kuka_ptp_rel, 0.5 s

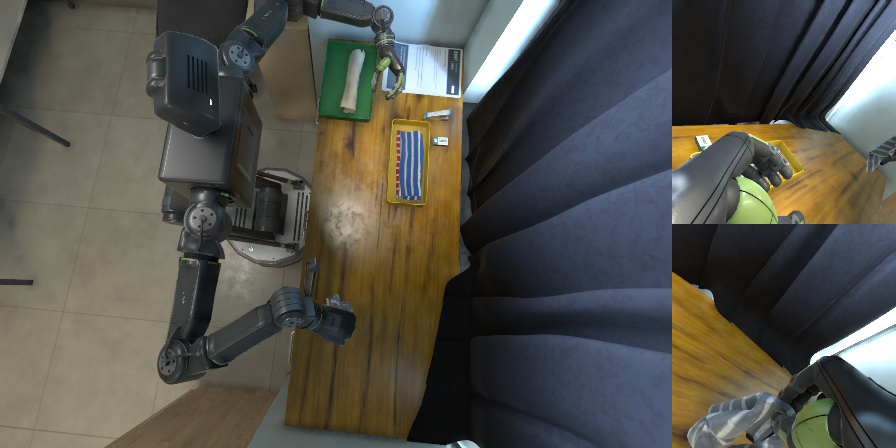R joints 83 94 -57 125 -106 87 -140, 378 -432 1039, 0 -13 -99, 98 -22 3, 0, tips 17 45 122, 21 58 126, 4 57 125, -13 51 122, -28 54 110. L joints 55 68 -61 78 154 -68 -13, 463 276 954, -39 -85 -35, -91 42 0, 34, tips 15 -22 124, 21 -71 125, 4 -72 125, -13 -72 122, -28 -74 109. Torso joints 356. Base. Camera 367 -360 1922, -2 20 -98, 100 8 0

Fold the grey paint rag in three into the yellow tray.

R: PTP_REL {A1 2.99, A2 -14.07, A3 1.37, A4 3.03, A5 1.06, A6 7.63, A7 8.78}
L: PTP_REL {A1 -0.06, A2 0.02, A3 0.15, A4 0.06, A5 -0.06, A6 -0.01, A7 0.09}
L: GRIP(34.3)
